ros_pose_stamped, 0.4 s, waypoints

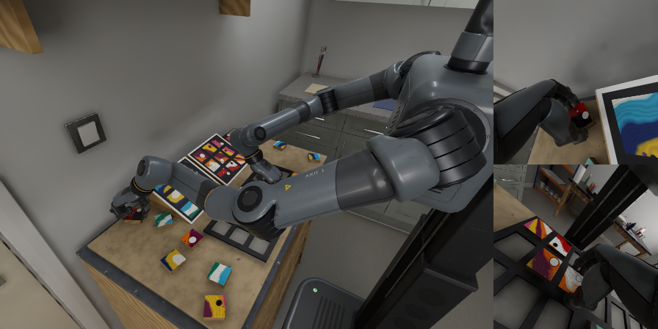R 416 5 43, 1 0 -100, -100 -2 -1, 46, tips 16 16 123, 26 78 125, 6 78 125, -14 43 56. L 747 320 35, 0 0 -100, -88 -48 0, 45, tips 17 -16 123, 26 -78 124, 6 -78 124, -13 -40 63. Base. Camera 186 631 645, 37 -71 -60, -88 -48 3
right_pose: {position: {x: 0.4163, y: 0.0046, z: 0.0426}, orientation: {x: -0.713, y: 0.701, z: -0.003, w: 0.002}}
right_gripper: {position: 0.0460}
right_thumb: {thumb_x: 0.0163, thumb_y: 0.0155, thumb_z: 0.1234}
right_index: {index_x: 0.0264, index_y: 0.0782, index_z: 0.1245}
right_middle: {middle_x: 0.0056, middle_y: 0.0778, middle_z: 0.1247}
right_ring: {ring_x: -0.0135, ring_y: 0.0426, ring_z: 0.0561}
left_pose: {position: {x: 0.7473, y: 0.3204, z: 0.0346}, orientation: {x: 0.860, y: -0.510, z: -0.001, w: 0.001}}
left_gripper: {position: 0.0453}
left_thumb: {thumb_x: 0.0169, thumb_y: -0.0159, thumb_z: 0.1233}
left_index: {index_x: 0.0264, index_y: -0.0778, index_z: 0.1244}
left_middle: {middle_x: 0.0056, middle_y: -0.0776, middle_z: 0.1242}
left_ring: {ring_x: -0.0132, ring_y: -0.0401, ring_z: 0.0629}
base: {forward: 0.0000, left: 0.0000, turn_left: 0.000}

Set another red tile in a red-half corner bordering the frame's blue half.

right_pose: {position: {x: 0.4166, y: 0.0048, z: 0.0474}, orientation: {x: -0.714, y: 0.701, z: -0.003, w: 0.002}}
right_gripper: {position: 0.0522}
right_thumb: {thumb_x: 0.0163, thumb_y: 0.0127, thumb_z: 0.1235}
right_index: {index_x: 0.0265, index_y: 0.0821, index_z: 0.1245}
right_middle: {middle_x: 0.0056, middle_y: 0.0818, middle_z: 0.1247}
right_ring: {ring_x: -0.0133, ring_y: 0.0417, ring_z: 0.0567}
left_pose: {position: {x: 0.7377, y: 0.3196, z: 0.0657}, orientation: {x: 0.858, y: -0.514, z: 0.000, w: 0.001}}
left_gripper: {position: 0.0306}
left_thumb: {thumb_x: 0.0180, thumb_y: -0.0292, thumb_z: 0.1214}
left_index: {index_x: 0.0254, index_y: -0.0712, index_z: 0.1237}
left_middle: {middle_x: 0.0056, middle_y: -0.0699, middle_z: 0.1232}
left_ring: {ring_x: -0.0132, ring_y: -0.0401, ring_z: 0.0582}
base: {forward: -0.0003, left: 0.0000, turn_left: -0.001}
